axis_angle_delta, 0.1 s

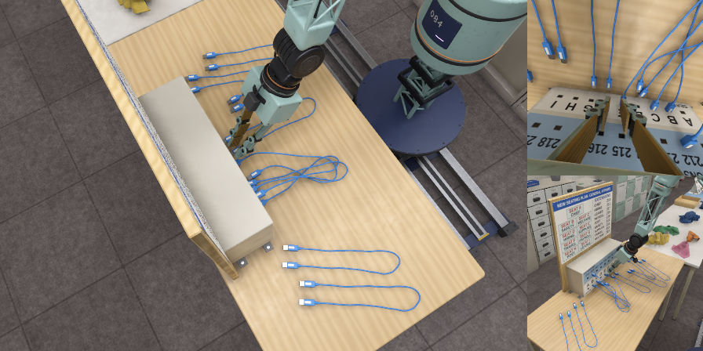R 867 38 94, 50 0 -86, 1 100 0, 26. Camera 1017 463 1093, -15 -30 -94, -86 51 -2

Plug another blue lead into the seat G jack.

position: -1.0 -4.2 -1.1; rotation: -0.30 0.58 -0.75 0.6
